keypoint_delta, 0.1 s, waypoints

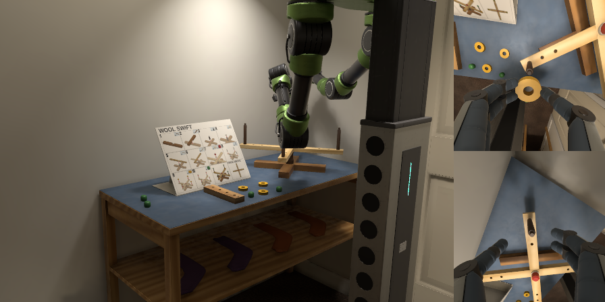R 381 293 2318, 4 100 -2, 96 -4 -28, 70, tips 0 -44 146, 12 43 147, -12 42 147. L 272 286 1852, 0 100 0, 73 1 69, 34, tips 0 26 145, 12 -26 146, -12 -25 147. Base. Camera 1351, 0 21 98, 100 0 0

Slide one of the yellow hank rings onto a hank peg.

R501500500493499501502501499t500500500i500501500m500501500 L486514512491500491512500511t500490497i500508498m500508498 B500500500
